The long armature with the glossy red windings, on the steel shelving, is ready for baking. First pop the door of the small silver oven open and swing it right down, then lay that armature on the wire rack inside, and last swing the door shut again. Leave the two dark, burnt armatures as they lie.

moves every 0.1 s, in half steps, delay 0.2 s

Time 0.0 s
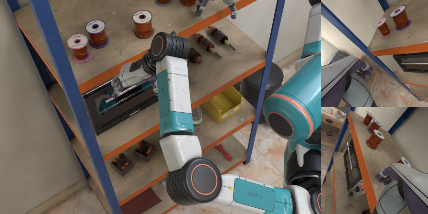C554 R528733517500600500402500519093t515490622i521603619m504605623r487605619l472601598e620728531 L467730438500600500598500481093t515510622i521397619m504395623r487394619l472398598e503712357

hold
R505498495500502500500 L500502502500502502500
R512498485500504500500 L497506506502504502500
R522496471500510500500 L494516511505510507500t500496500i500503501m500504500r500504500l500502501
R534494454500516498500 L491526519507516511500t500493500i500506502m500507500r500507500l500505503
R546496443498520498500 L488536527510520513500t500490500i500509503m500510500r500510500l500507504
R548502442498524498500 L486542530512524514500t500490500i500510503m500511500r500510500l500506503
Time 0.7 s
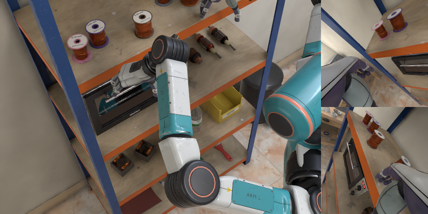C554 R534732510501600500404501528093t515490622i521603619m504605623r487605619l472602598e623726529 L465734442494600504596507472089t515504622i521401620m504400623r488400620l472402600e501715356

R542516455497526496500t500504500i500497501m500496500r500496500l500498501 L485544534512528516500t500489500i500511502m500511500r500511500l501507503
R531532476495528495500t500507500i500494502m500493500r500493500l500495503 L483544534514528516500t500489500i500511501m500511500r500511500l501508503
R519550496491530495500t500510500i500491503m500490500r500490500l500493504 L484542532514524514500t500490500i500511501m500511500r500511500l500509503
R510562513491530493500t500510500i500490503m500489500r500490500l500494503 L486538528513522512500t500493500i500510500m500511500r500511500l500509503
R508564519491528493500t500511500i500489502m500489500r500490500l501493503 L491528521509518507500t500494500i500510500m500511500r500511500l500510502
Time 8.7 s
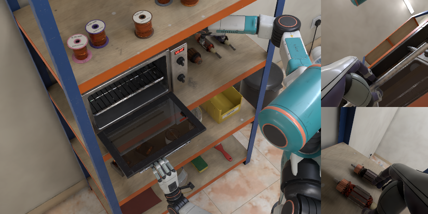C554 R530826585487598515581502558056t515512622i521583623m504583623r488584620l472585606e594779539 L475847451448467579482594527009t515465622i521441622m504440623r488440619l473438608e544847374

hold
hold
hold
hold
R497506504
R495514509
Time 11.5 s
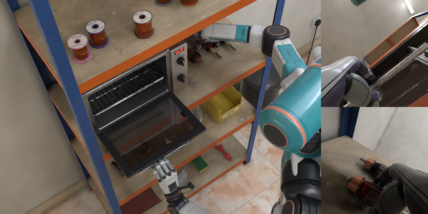C554 R527841591487598516582501557040t515519622i521576623m504572623r488571620l473576607e588787538 L475847451448467579482594527009t515465622i521441622m504440623r488440619l473438608e544847374

Rt500506499i500495499m500497499r500498499l500495500
Rt501518495i499489498m500493498r500498500l500494500
Rt503530490i499484497m500491498r500497500
Rt503532488i499482496m500491497r500496499
R500496498i500481496m500490498r500495499l500499500
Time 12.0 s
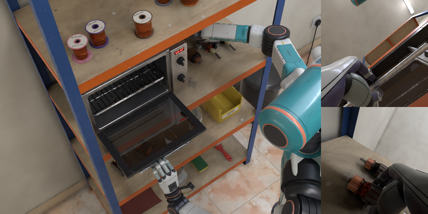C554 R527841591487598516582501557034t515522622i521572623m504570622r487570619l472568608e588787538 L475847451448467579482594527009t515465622i521441622m504440623r488440619l473438608e544847374

R500490498i500480495m500490497l500498500
R502480498
R504464497t503531488l500499500
R507448493e513472506
R512438485
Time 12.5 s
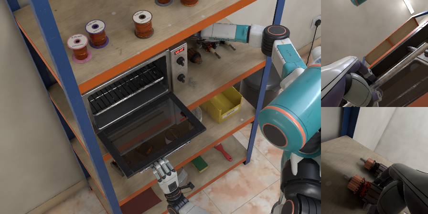C554 R527838590487598516582501557033t515522622i521571623m504569623r487569619l472566608e588786538 L474847451448467579482594527009t515465622i521441622m504440623r488440619l473438608e544847374

R515440478
R515454478
R512470483
hold
R502492498
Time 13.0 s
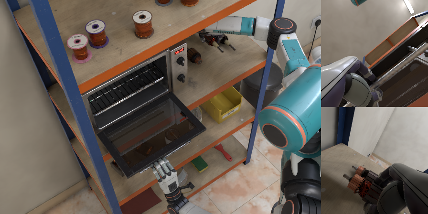C554 R530826586487598516582501557033t516522622i521571623m504569623r487568619l472566608e594779539 L475847451448467579482594527009t515465622i521441622m504440623r488440619l473438608e544847374

hold
hold
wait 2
R501494496
hold
hold
